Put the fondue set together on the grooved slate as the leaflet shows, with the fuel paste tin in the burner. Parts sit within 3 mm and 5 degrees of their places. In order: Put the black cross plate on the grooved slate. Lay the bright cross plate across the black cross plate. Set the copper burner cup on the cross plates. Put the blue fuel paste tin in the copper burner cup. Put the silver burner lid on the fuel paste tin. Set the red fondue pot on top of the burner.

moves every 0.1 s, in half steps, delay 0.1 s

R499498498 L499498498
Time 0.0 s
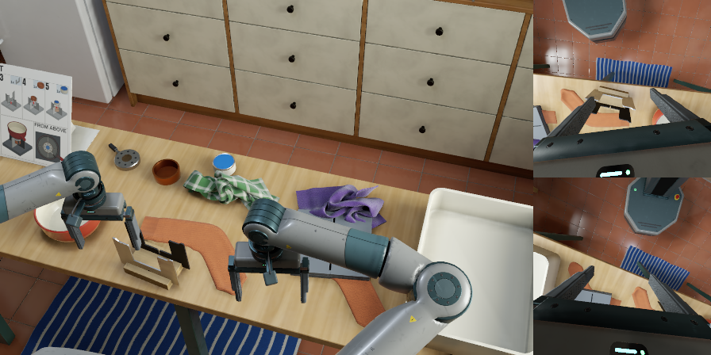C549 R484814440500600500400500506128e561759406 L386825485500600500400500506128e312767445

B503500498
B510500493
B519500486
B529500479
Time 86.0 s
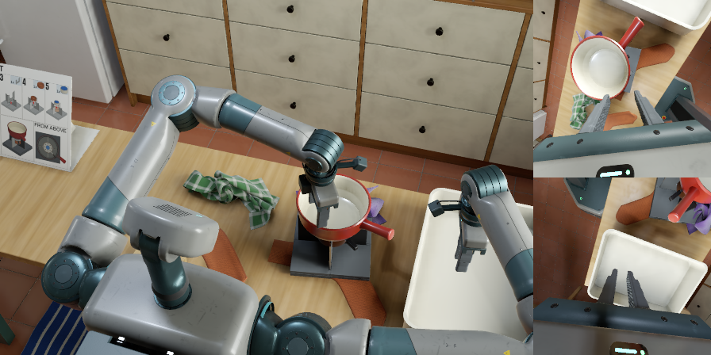C549 R590817461500600500512500599022e605771380 L510812497498598518524518404057e434742521

L426490505
L456502502
hold
hold
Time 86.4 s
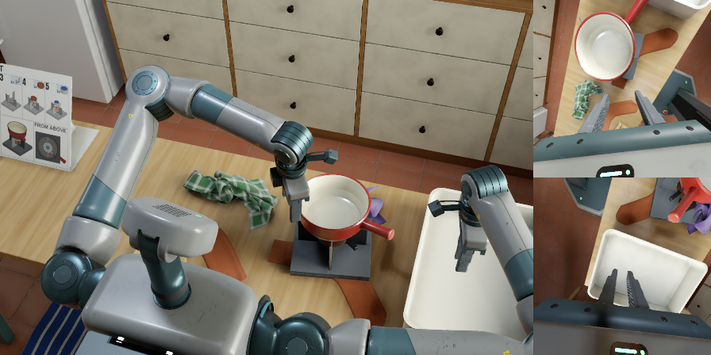C549 R590817461500600500513500599022e605771380 L496808498498598517523517404060e422739525

hold
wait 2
L496498499
L496498499
L496498501
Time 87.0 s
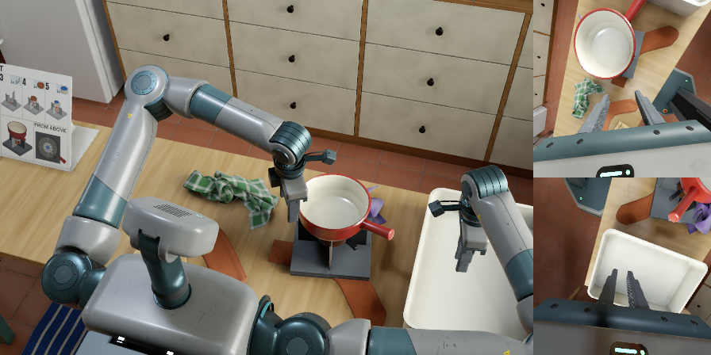C549 R590817461500600500512500599022e605771380 L495809498497598517523517404060e422740525

hold
hold
L496498499
hold
hold
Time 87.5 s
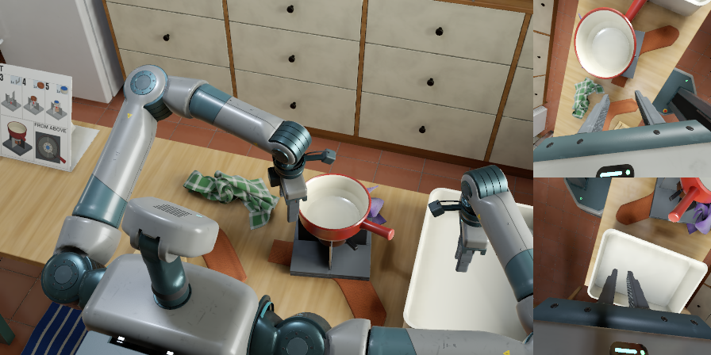C549 R590817461500600500512500599022e605771380 L495809498497598517523517404060e421740525

hold
hold
hold
hold
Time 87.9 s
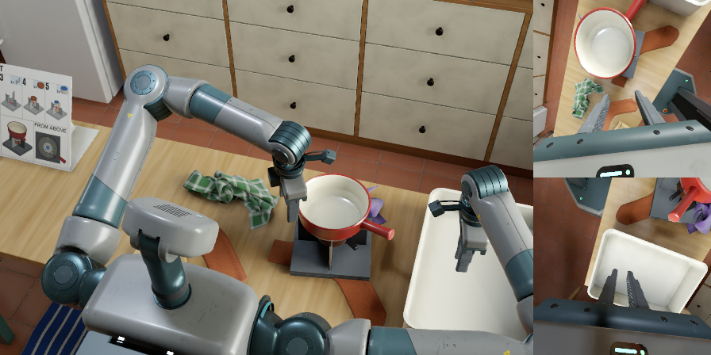C549 R590817461500600500512500599022e605771380 L495809498497598517523517404060e421740525

done
